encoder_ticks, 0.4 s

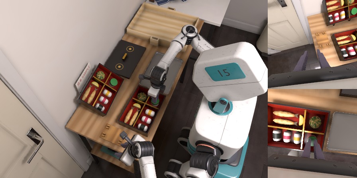R joints 99 28 -93 112 -83 88 85, 384 -73 53, 1 1 -100, -2 -100 -1, 13. L joints 137 81 -118 137 -95 78 51, 413 297 138, 50 -5 -87, -10 -99 0, 40. Torso joints 271. Camera 168 577 1294, 25 -46 -85, -90 -43 -3
3169,2371,994,3325,1106,3050,3015,13,3604,2969,706,3610,969,2936,2625,40,271

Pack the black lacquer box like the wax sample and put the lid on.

3201,2388,1011,3315,1128,3071,2991,53,3607,2967,708,3607,974,2939,2624,40,270
